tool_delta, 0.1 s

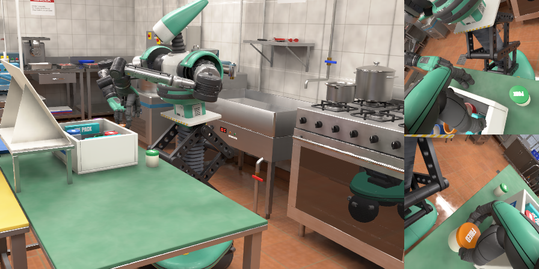R -357 459 1955, 1 100 0, 76 -1 -65, 46, tips 15 14 124, 24 74 126, 7 75 125, -10 41 58, -21 40 52. L -263 347 1652, 1 100 0, -17 0 -99, 70, tips 15 -4 124, 24 -89 125, 6 -89 125, -10 -40 66, -21 -39 59. Base. Camera 548, 1 24 97, 100 -3 0

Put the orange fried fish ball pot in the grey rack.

R494503449500500500485t501519497i499490498m500490497r499501498l500500500 L500500500500500500501t500500500i500500500m500500500r500500500l500500500 B500500500
